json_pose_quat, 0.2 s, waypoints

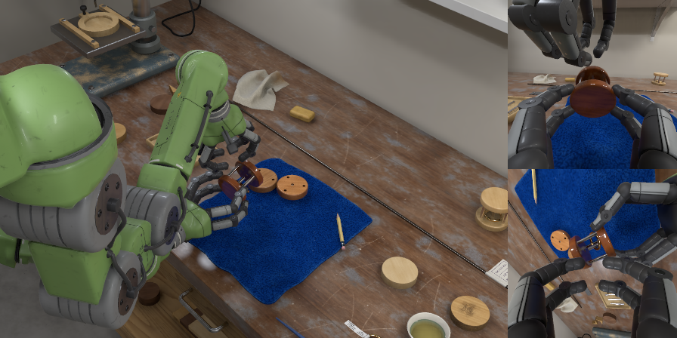R 554 87 149, 30 6 -95, -90 35 -26, 22, tips 18 -17 131, 18 21 131, -18 16 131, -18 -16 131. L 530 67 88, 99 10 3, 10 -100 0, 53, tips 19 35 146, 18 -34 146, -18 -34 146, -18 36 146. Camera -135 -772 1040, 50 58 -64, 75 -66 0
{"right": {"position": [0.554, 0.087, 0.149], "rotation": [0.140, -0.567, 0.809, -0.063], "gripper": 0.022, "thumb": [0.018, -0.017, 0.131], "index": [0.018, 0.021, 0.131], "middle": [-0.018, 0.016, 0.131], "ring": [-0.018, -0.016, 0.131]}, "left": {"position": [0.530, 0.067, 0.088], "rotation": [0.034, -0.695, -0.034, -0.717], "gripper": 0.053, "thumb": [0.019, 0.035, 0.146], "index": [0.018, -0.034, 0.146], "middle": [-0.018, -0.034, 0.146], "ring": [-0.018, 0.036, 0.146]}}

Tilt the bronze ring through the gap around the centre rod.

{"right": {"position": [0.553, 0.086, 0.152], "rotation": [0.139, -0.567, 0.809, -0.063], "gripper": 0.016, "thumb": [0.018, -0.016, 0.131], "index": [0.018, 0.016, 0.130], "middle": [-0.018, 0.017, 0.130], "ring": [-0.018, -0.017, 0.130]}, "left": {"gripper": 0.038, "thumb": [0.018, 0.001, 0.134], "index": [0.019, 0.012, 0.125], "middle": [-0.017, 0.012, 0.126], "ring": [-0.017, -0.012, 0.125]}}
